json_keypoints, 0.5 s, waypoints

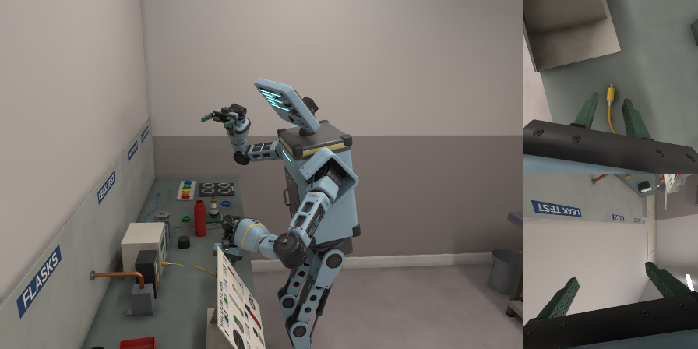R 423 -146 1396, 58 81 -7, -81 57 -11, 110. L 418 292 873, 22 36 -91, 86 -52 0, 40. Base. Camera 509 1682 1776, -16 -93 -32, -99 16 2
{"right": {"points": [354.0, -243.3, 1404.7, 476.4, -183.0, 1402.7, 370.5, -108.8, 1389.0]}, "left": {"points": [391.7, 248.7, 981.8, 443.6, 276.6, 873.0, 391.9, 307.9, 873.1]}, "base": [0.0, 0.0, 0.000]}

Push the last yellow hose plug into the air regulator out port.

{"right": {"points": [353.8, -243.3, 1404.8, 476.2, -183.0, 1402.8, 370.4, -108.8, 1389.0]}, "left": {"points": [393.4, 248.4, 970.7, 443.3, 280.0, 861.9, 389.4, 307.5, 862.0]}, "base": [0.1, 0.0, 0.000]}
